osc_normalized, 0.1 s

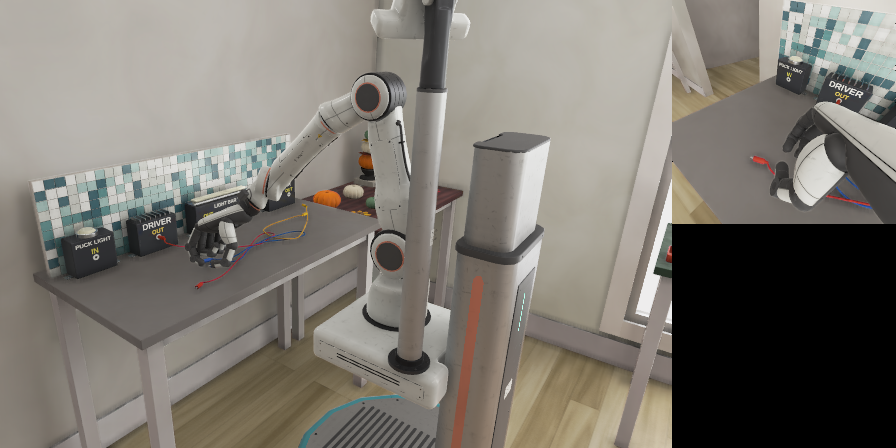R 551 187 36, -13 42 -90, 95 30 0, 9, tips 24 45 154, 25 88 156, 9 61 105, -14 57 94, -31 56 84. Base. Camera -439 947 615, 55 -76 -35, -80 -60 2

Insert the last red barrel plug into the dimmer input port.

[-0.014, 0.043, -0.033, 0.000, 0.001, 0.019, 0.88, 0.000, 0.000, 0.000, 0.000, 0.000, 0.000, 0.000, 0.000, 0.000, 0.000, 0.000, 0.000, 0.000, 0.000, 0.000, 0.000, 0.000, 0.000]
